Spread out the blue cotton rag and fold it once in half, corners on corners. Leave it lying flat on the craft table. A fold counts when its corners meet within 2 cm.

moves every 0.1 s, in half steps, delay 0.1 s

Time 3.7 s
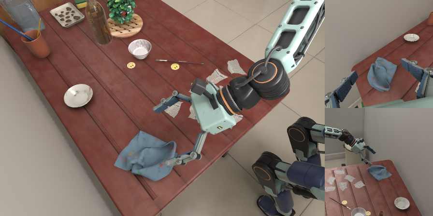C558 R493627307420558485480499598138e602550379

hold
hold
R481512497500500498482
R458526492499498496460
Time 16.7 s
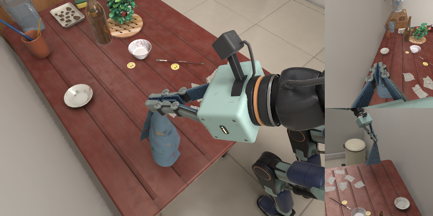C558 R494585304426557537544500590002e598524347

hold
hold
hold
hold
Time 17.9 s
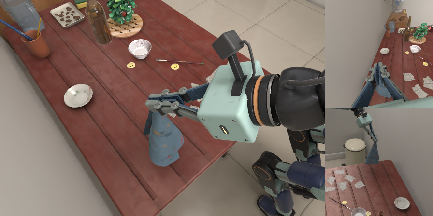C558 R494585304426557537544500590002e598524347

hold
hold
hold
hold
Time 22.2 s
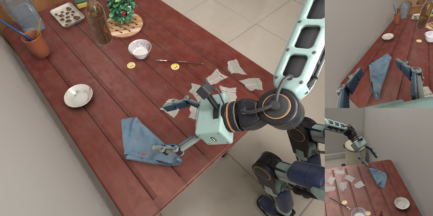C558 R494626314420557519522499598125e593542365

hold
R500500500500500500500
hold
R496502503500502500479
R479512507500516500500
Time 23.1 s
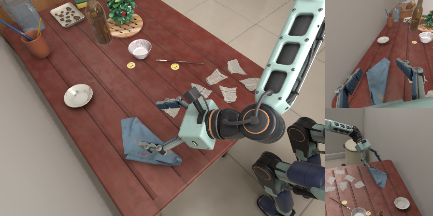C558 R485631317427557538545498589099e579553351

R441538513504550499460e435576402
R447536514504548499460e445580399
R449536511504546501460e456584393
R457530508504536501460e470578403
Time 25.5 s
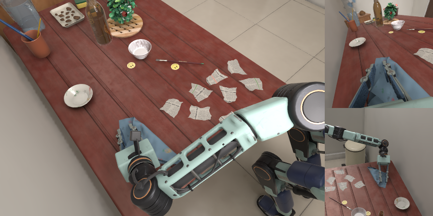C558 R466656323465554577590496543033e566593305

R513504504
R511504506498500500527e500492528
R511506508
R511506508500500498532
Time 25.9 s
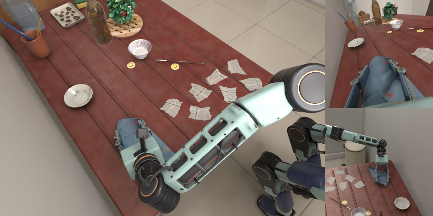C558 R469656324464554576590499543071e565588313

R507506509500500498500
R508506511500500498529
R508508515
R506508515500500500532
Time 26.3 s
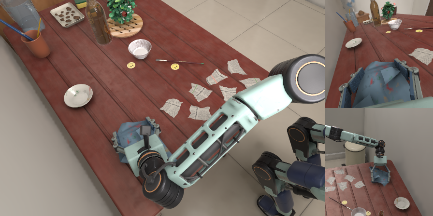C558 R471657327464554576590498544115e565587318

R504510516
R507504517
R510476513
R512448502500498498500
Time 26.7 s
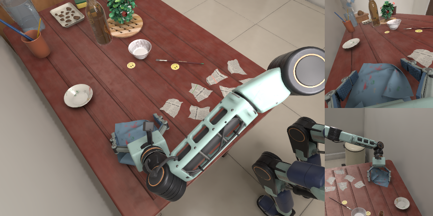C558 R472658330464554576590499544135e565586321

R520434487500484498500e512434553
R533434475498468498500e524414579
R542434468498456498500e537402590
R547438461498448498500e546404584
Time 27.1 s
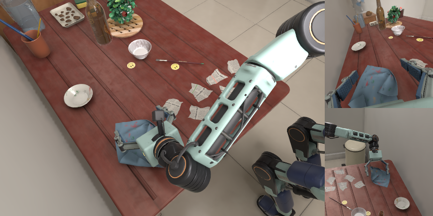C558 R477644326452555568581499559135e568572332

R546438457498444498500e556408581
R547440459498446498500e563416574
R543450461498452498500e561430560
R536460467500460498500e553448545
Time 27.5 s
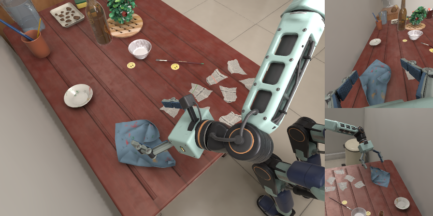C558 R487630317428556542551500586135e579551350

R519476479500476498500
hold
hold
hold
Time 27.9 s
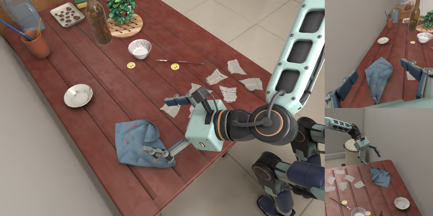C558 R491626314423556531538500593135e587544357

hold
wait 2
R498500500
hold
hold
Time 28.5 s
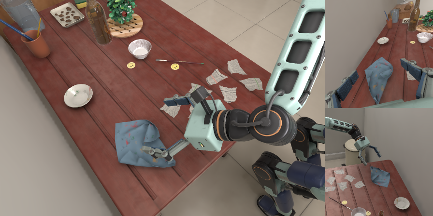C558 R491626314423556531538500593135e587544357

hold
R485514496500514500476
R469532492502530500460
R458546486504540497460
R454550486504544497460e429578403
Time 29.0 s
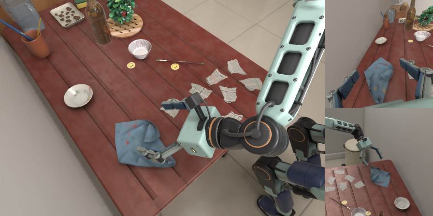C558 R487629313428556540548499588126e581548350

R453554484504548497460e436590392
R456556486504548497460e447598382
R462554485504542499460e463596384
R468554488504534499460e478594390
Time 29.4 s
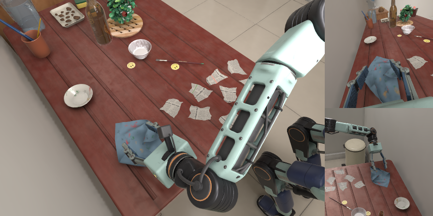C558 R477642310451557566578494563063e566573320

R481552493502520502460
R492552497502506502467
R496540501
R500528500500498502512
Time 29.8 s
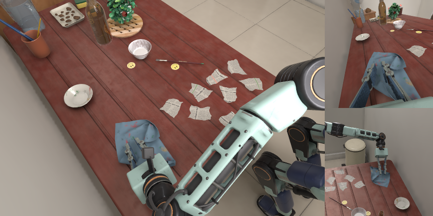C558 R474653309461556573585493551012e565583310

R506512501497498505500
R513502504495498505536
R515502506497500505500
R513502506498500502534
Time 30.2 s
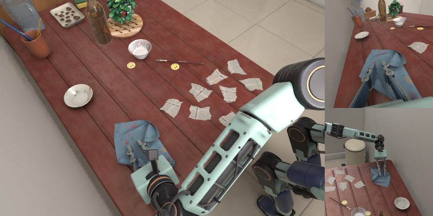C558 R475656309458555572585496552027e565583312

R513502506498500500500
R514504510498500500527
R512504510e501498522
R510504513500500498531
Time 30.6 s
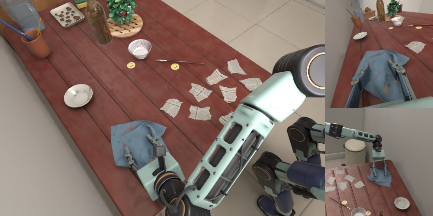C558 R478656311457555571585498553067e565580317

R510504513
R508504513500500500528
R506506515
R507508517500500500531
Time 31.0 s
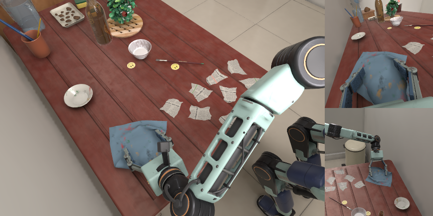C558 R480657314457556571585499553109e565579321

R507508517
R507504519
R506480513
R508452503e507468519
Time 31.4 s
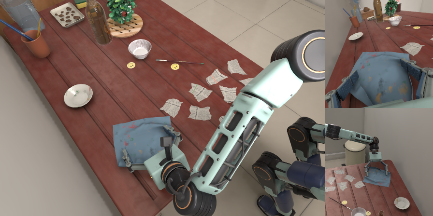C558 R481658317457556571585499553135e566577325

R512434496500486498500e514446540
R513434494500470498500e522428557
R515436492500458500500e535418572
R516440488498448500503e546418582
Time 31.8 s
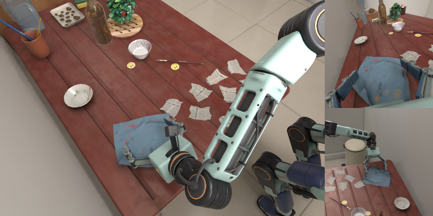C558 R483646317449556565578498562135e569567333

R518442485498444500500e559418585
R518444485498444498500e566424581
R516446486500448498500e567434573
R514454488500456498500e563448562
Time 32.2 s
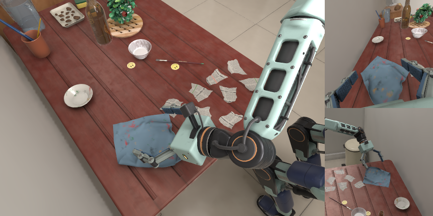C558 R487632314427556539547500588138e580550351

R509472493498472498500
R502490498498490500500
R498500498
R500502500500500500500
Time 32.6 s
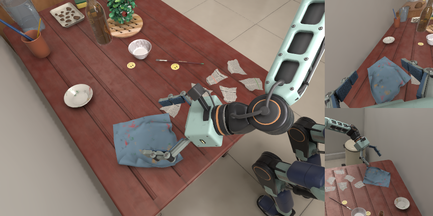C558 R489625312420556522526500596138e589543359

R498502500500500500470
R486518500498498500500
R469538498496496501460
R453558499496494501460
